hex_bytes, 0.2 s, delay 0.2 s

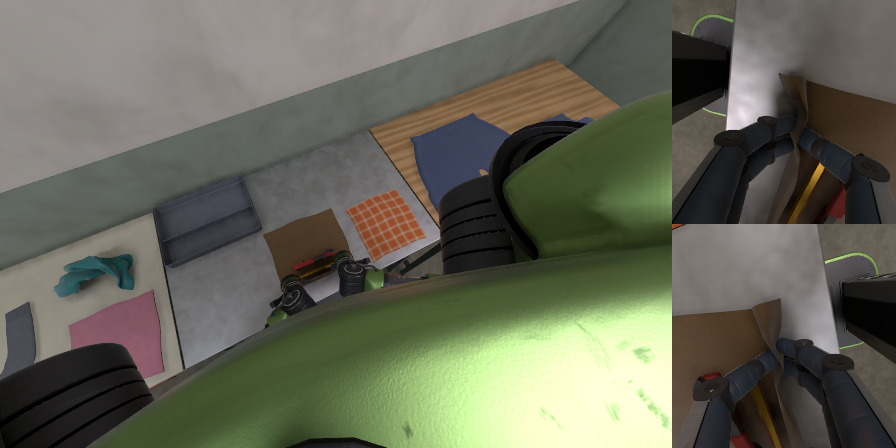R 28 844 162, 0 100 1, 25 1 -97, 0, tips 0 -13 146, 12 1 147, -12 2 147. L -134 847 85, 0 100 1, -56 -1 83, 0, tips 0 19 143, 12 3 143, -12 4 143. Base. Head -24 67. Camera 861, 0 92 38, 100 0 0

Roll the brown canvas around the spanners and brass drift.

80080878C800800800FFF8008008008008008008008008007FD7FB78B800800800FFF80080080080080D804800800800800800800800800
